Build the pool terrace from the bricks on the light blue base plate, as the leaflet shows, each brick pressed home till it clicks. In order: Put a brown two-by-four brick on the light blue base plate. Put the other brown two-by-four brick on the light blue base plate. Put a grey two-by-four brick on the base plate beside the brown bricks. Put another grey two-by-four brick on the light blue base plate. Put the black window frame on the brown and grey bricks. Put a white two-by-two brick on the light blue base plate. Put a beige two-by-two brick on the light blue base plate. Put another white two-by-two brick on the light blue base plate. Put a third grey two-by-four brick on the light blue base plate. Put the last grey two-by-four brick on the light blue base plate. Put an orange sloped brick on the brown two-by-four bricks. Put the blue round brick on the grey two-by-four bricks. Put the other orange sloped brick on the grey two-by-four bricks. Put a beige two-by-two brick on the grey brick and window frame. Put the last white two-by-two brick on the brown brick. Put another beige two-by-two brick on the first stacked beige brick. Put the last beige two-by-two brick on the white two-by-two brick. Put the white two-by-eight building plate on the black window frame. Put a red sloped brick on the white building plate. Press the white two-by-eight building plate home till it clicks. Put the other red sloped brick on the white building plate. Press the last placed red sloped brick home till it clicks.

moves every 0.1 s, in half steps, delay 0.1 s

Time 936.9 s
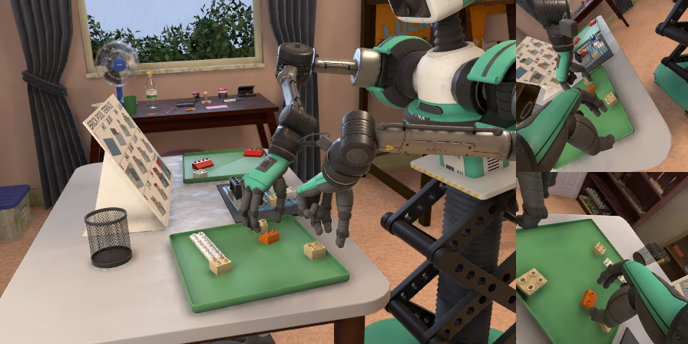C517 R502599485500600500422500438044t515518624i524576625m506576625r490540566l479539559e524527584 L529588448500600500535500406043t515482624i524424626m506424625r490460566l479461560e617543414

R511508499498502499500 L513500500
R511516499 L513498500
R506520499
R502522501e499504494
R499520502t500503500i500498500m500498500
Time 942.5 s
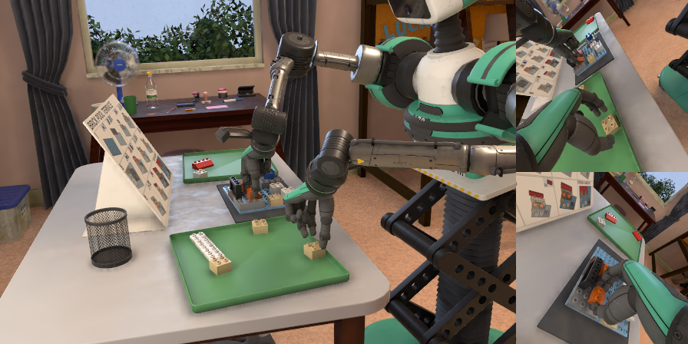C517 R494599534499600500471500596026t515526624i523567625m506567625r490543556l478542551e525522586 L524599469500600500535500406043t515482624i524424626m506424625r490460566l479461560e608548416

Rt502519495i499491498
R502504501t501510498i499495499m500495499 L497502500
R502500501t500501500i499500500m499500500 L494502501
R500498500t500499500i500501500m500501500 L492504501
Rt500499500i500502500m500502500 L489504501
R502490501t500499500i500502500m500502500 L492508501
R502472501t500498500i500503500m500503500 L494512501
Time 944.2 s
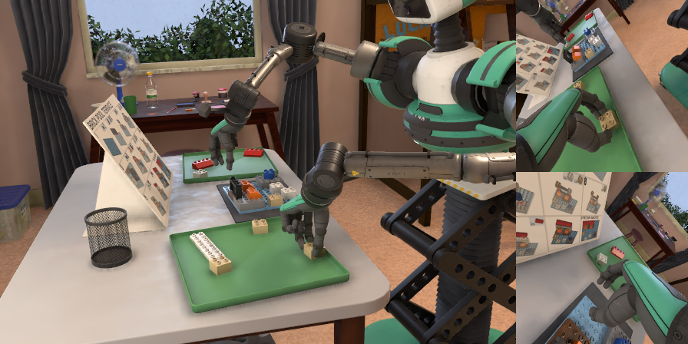C517 R472591569501600500443501582044t515517624i523576626m506576625r490541563l478539559e531517617 L522605469500600500535500406026t515472623i524431625m506431624r490460563l479461558e606550417

R432520615502470501500r500500502 L497490503
R433518610500472503500 L496472507500496500500r500500497l500500498
R446522591500476503500 L484454529500480500500i497520493l500500498
R465528559499484502500 L465440562500456500500t505467486i497519494m499516494r500499497l500500498
R483526527 L444438594500436500500t505469488i497518495m499515495l500499498e452472515
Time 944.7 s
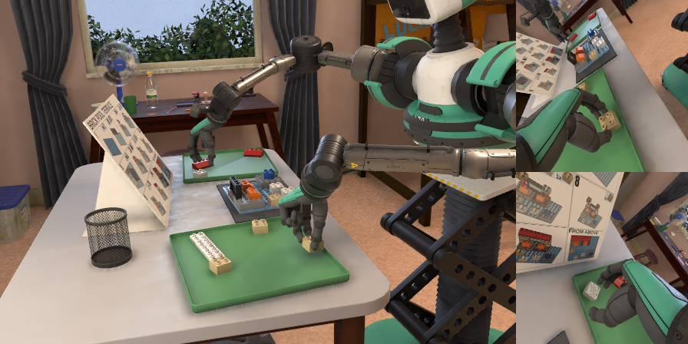C517 R455595596500600500425500566044t515517624i523576626m506576625r490541566l478539559e537526634 L521600471500600500540500408025t514472624i524432625m506432624r491460559l479460554e605549417

L435444610502424501500t505471489i497517495m500514495
R497504500502500501500 L432450617500420503500r499499498l500499499
L431452619500418503500t504473490i498516495m500513495l500499499
L431452619499416502500t503475491m499512495r499499499
L431454619500416503500r500498499l500499499e382466605
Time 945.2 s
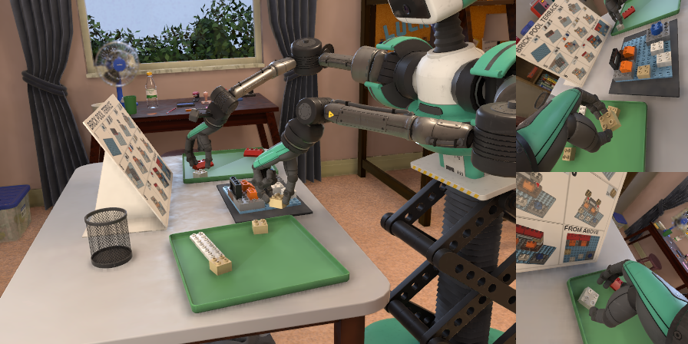C517 R453599599500600500422500563044t515517624i523576626m506576625r490541566l478539559e538527635 L507588494501600500582499442026t515473624i524432625m507432625r490459557l479459552e587542425

L433464616500418503500t503476492i498515496m499511496e389468626
L434480612499422502500m500511496e401474639
L450516589499436502500t503474491i498515495m500512496
L470562556497460503500
L488582521499482502500
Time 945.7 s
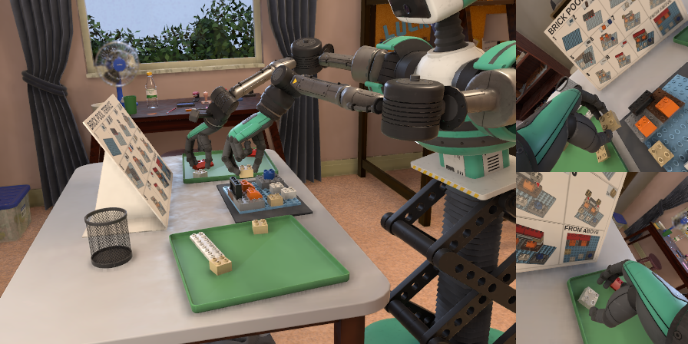C517 R453599599500600500422500563044t515517624i523576626m506576625r490541566l478539559e538527635 L490581524501600500599499512026t515473624i524432625m506432625r490457556l478458551e562536455

L497574503t503472490i497516495m499512495
L501546498
L500522500t504471490m500513495
Lt504471489i498517495m500513495
L500500500t504470489
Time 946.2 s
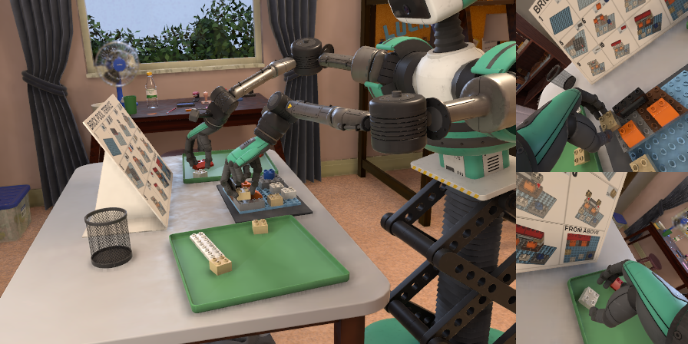C517 R453599599500600500422500563044t515517624i523576626m506576625r490541566l478539559e538527635 L488595527500600500598500520026t515473624i523432625m505433625r490457556l478458551e560543460

hold
hold
R504502498 L503500503500496500500
R507508498500498500500 L505502507500494500500
R506514499 L505504509500494500500t504471490
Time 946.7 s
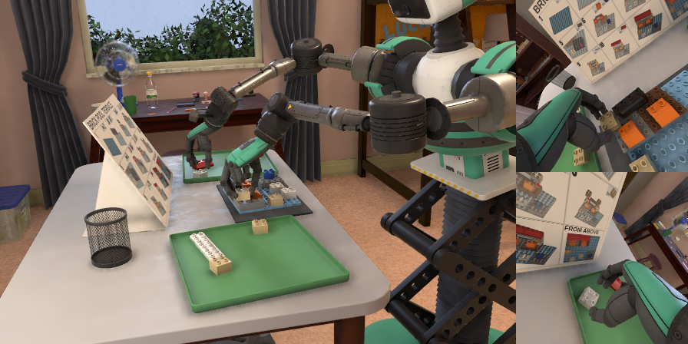C517 R453599599500600500422500563044t515517624i523576626m506576625r490541566l478539559e538527635 L488595527500600500598500521026t515473624i524432625m506433625r490457556l478458551e560544460

R503516500 L504504508500494500500
R500518500
R500520500t500503500i500496500m500497500 L502502504500496500500
R500516500t500509500i500491500m500492500 L502504501
R500510500t500503500i500497500m500497500 L502506501e502496501
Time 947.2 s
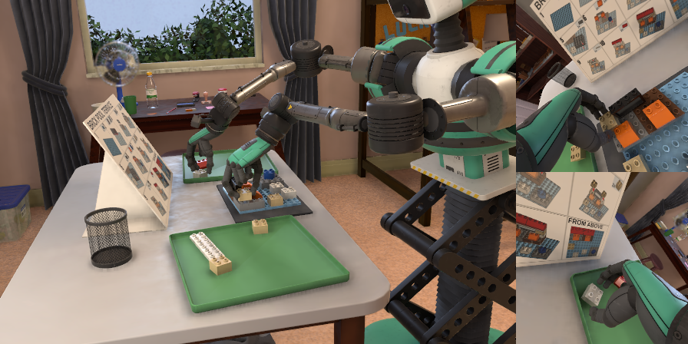C517 R454603599500600500422500562044t515517624i523576626m506576625r490541566l478539559e537529635 L489596529500600500597500525026t515473624i524432625m506433625r490457556l478458551e559544462

Rt500511498i500494499m500495499r500500499l501500499 L500506500t504472490i498516495m500512495
Rt502525493i499488497m500488496r500500497l501500497 L498506499
Rt504538485i498480494m499481493 L501512498
Rt504536485i498479493m499482493r500500497 L503518500t504468487i497518494m499514494
Rt504537484i497478493m499482493r500500497l500500498 L502524501t505464484i497520493m499516493
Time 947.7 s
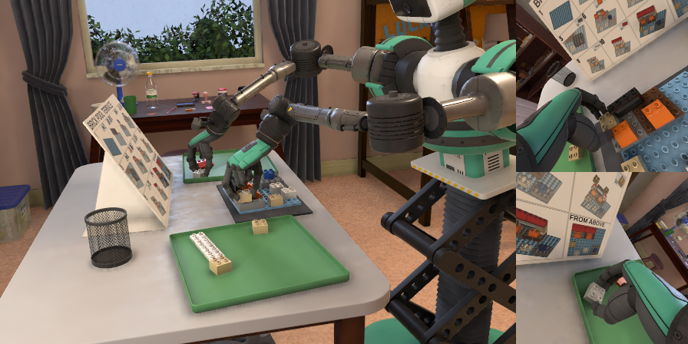C517 R454605599500600500422500562026t515527624i524569625m506568625r490541563l479540557e537529635 L489598529500600500597500526026t515473624i524432625m506433624r490457556l478458551e559544462

Rl500500498 L502526501
Rr500500497l500501498 L503528500t505464484
Rt504535485i498480493m500483493r500500497l501501498 L503530500t505463484
Rt504532487i499482494m500485494l500501498
Rt504530489i499483495m500486495r500501497l500501498 Lt504466486i498518494m500515494
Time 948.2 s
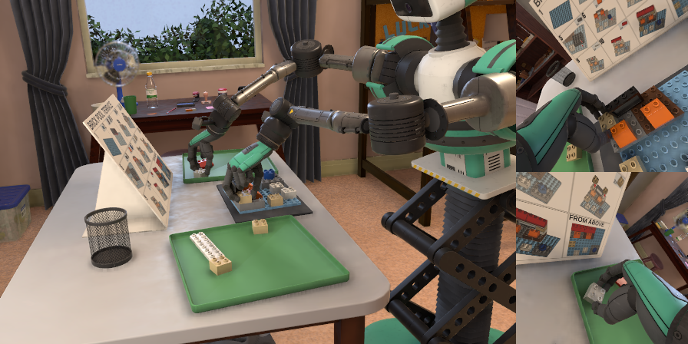C517 R454604599500600500422500562025t515527624i523568625m505568625r490541559l479540554e537529635 L489599529499600500597501526025t515473623i524432625m505433624r490457556l478458551e559545462

Rt503528490i499484495m500487495l500500498 L501516498t503470489i498516496m500513496
Rt503527490i498485495m500488495l500501498 L501506498t503473491i498514496m500511496
Rt503525491i498486496m500488496r499501499 L500504500t503476492i498513497m500510497
Rt503524492m500489496 Lt502478493i498512497
Rr500502499 Lt502479494i499511497m500509497
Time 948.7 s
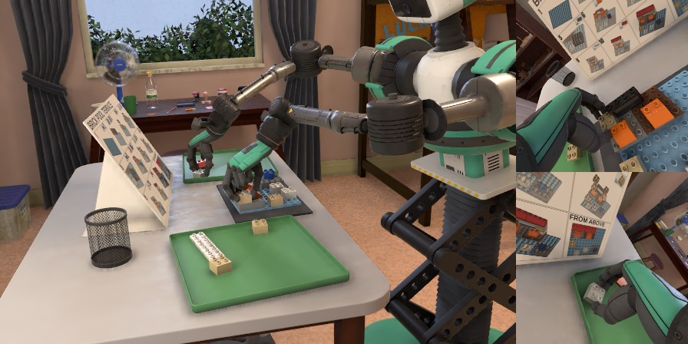C517 R454605599500600500422500562026t515527624i524568625m506568625r490541557l478541551e537529635 L489598529500600500597500526026t515473624i524432625m506432624r490457556l478458551e559545462

R500500500t503525492m499488496 Lt502480494m500508497
Lt502479494m500509497
Rt503526491 L501504498t501489498i499506499m500504499
L501500498t500499500i499500500m499500500
R501492498 L503498500t500501500i500499500m500499500
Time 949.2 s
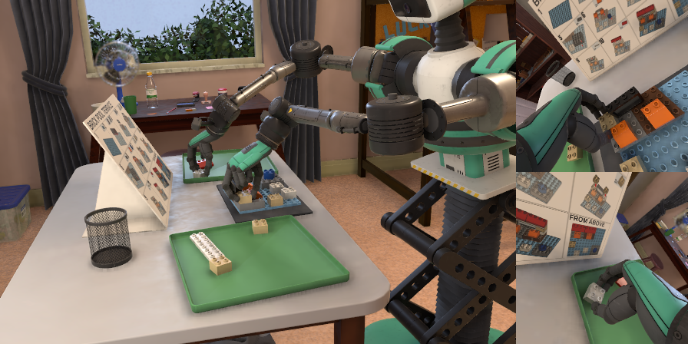C517 R454605599500600500422500562026t515527624i524568625m506568625r490543556l478542551e537529635 L489598529500600500597500526026t515474624i524432625m506432624r490457556l478458551e559545462

R503474497500498500500t504528490i498484495m500487495 Lt500501500i500498500m500498500
R511456478500486500500 L500490497t500502500i500498500m500498500
R529446446498464499500 L499474492t500502500i500497500m500497500
R546452416498444499500 L495464465499496502500t500507500i500495500m500495500r500501501l500501501e508478475
R557470396498430499500 L490468424500490500500r500501502e517480451
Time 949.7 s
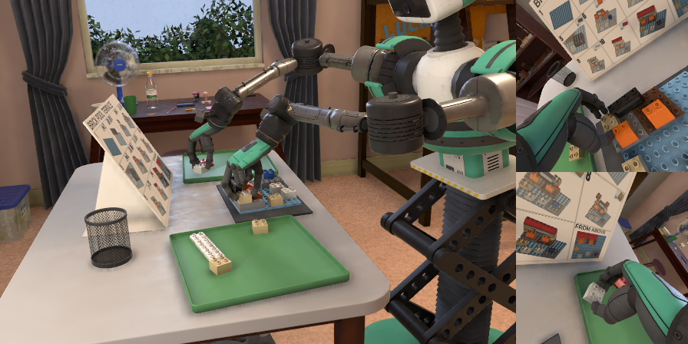C517 R456598594500600500416500554026t516527624i523568625m506568625r490543556l478542551e539527637 L489596528500600500597500526033t515476624i524429625m506429625r490457556l478458551e559544462

R563486386500424500500 L483484388500486500500r500502506l501502505e528488435
R564494382500422500500 L479498369500484500500m500498501r500501504l501501504e536498428
R561494385498422499500 L478504363500482500500r500502507l501501506e537500432
R562500390498424499500 L479508361500482500500r500501505l500501504e538502438
R550508411498440499500 L480506364500482500500l500501504e539502446
